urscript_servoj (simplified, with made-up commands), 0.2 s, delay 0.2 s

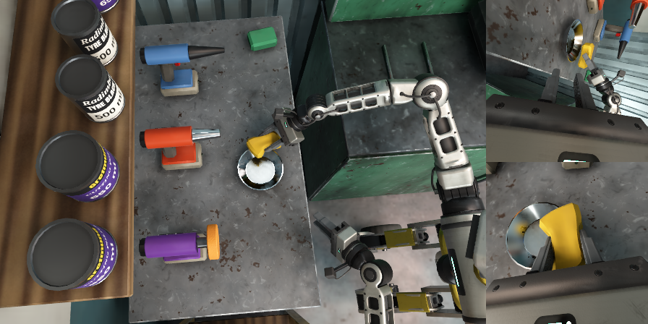R joints -29 126 8 84 -29 29 -34, 572 -437 69, 69 20 -70, 28 -96 0, 40. L joints 93 13 -80 105 -127 52 -50, 449 -168 121, 49 -73 -47, 11 -48 87, 25. Torso joints 279. Camera 670 -53 1139, -2 -29 -96, -100 8 -1
right: servoj([-0.5019, 2.1993, 0.1339, 1.4701, -0.5105, 0.4986, -0.5924])
right: rq_move(162)
left: servoj([1.6252, 0.2208, -1.4005, 1.8409, -2.2224, 0.9092, -0.8777])
left: rq_move(198)
set_torso([0.279])

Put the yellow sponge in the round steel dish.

right: servoj([-0.6504, 2.2483, 0.2888, 1.5021, -0.4835, 0.4562, -0.6426])
right: rq_move(168)
